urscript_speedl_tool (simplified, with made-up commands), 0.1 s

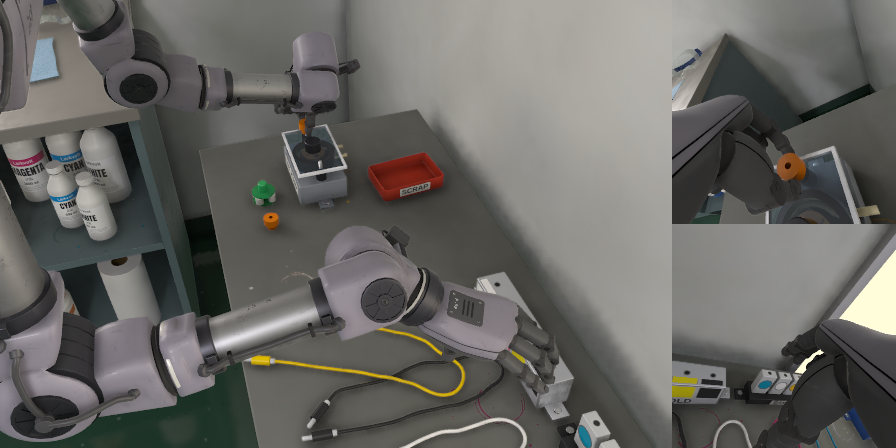R 164 654 501, 29 95 5, 93 -27 -24, 96, tips 15 -12 123, 26 105 124, 5 106 125, -16 106 122, -40 102 103. L -99 738 1157, 1 100 0, 51 -1 -86, 12, tips 14 -27 124, 22 -64 126, 5 -45 64, -12 -42 57, -28 -40 52. Base. Camera 838, -3 66 75, 100 5 0

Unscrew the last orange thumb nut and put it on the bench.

right: speedl(in_tool([0.000, 0.000, 0.000, 0.00, 0.00, 0.00]), a=5)
right: rq_move(0)
right: set_thumb([0.000, 0.000, 0.000])
right: set_index([0.000, 0.000, 0.000])
right: set_middle([0.000, 0.000, 0.000])
right: set_ring([0.000, 0.000, 0.000])
right: set_little([0.000, 0.000, 0.000])
left: speedl(in_tool([0.002, 0.014, -0.007, -0.02, 0.01, -1.99]), a=5)
left: rq_move(255)
left: set_thumb([-0.004, 0.028, 0.010])
left: set_index([0.000, -0.030, 0.021])
left: set_middle([0.000, 0.000, 0.000])
left: set_ring([0.000, 0.000, 0.000])
left: set_little([0.000, 0.000, 0.000])
set_base([0.000, 0.000, 0.00])
